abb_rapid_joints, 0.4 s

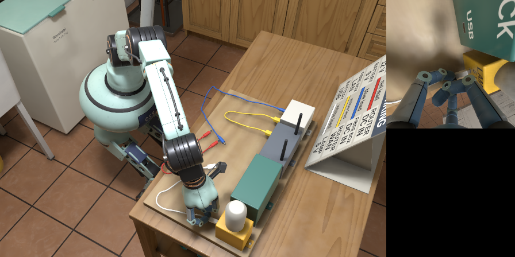R joints 41 39 58 19 64 -1, 535 -400 904, 25 0 -97, 68 -71 18, 8, tips 0 1 137, -18 -10 95, -10 11 137. Torso joints 132. Base. Camera 767 -814 1825, -35 55 -76, 86 51 -3
MoveAbsJ [40.8,38.6,57.5,18.5,64.5,-0.7], vmax, fine, tool0;
g_MoveTo 7.9;
Set_thumb [0.0,0.7,137.4];
Set_index [-17.8,-10.0,95.5];
Set_middle [-9.7,11.2,136.9];
Set_torso [131.8];
Set_base [0.0,0.0,0.0];

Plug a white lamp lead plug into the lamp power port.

MoveAbsJ [40.9,39.1,56.9,18.5,64.6,-0.8], vmax, fine, tool0;
g_MoveTo 8.2;
Set_thumb [0.0,11.7,128.0];
Set_index [-17.9,-10.0,95.5];
Set_middle [-3.5,1.9,132.3];
